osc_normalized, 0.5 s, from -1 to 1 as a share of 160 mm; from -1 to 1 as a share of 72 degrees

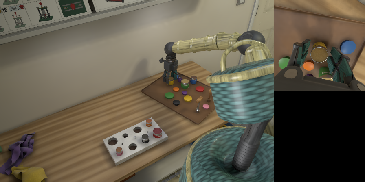R 919 -215 49, 0 0 -100, 31 -95 0, 62. Camera -194 346 949, 75 -21 -63, -32 -94 -7

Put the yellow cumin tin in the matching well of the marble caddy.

[-0.004, 0.001, -0.002, 0.000, 0.001, -0.007, 0.40]
